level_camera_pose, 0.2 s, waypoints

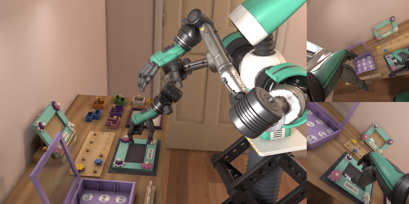R -31 720 1247, -3 100 -1, -100 -3 -4, 27, tips 15 18 125, 15 76 125, 6 43 74, -10 41 64, -22 40 58. L 34 429 1082, 0 100 0, 99 0 15, 96, tips 15 12 123, 21 -106 124, 4 -106 125, -13 -107 122, -28 -104 102. Camera 1617, 1 41 91, 100 -2 0
R492680562497600499400497496027t500500500i500500500m500500500r500500500l500500500 L508607521500600500599500515096t500500500i500500500m500500500r500500500l500500500

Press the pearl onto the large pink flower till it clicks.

R486674572497600499400497496028m500500501r500499501l500500501
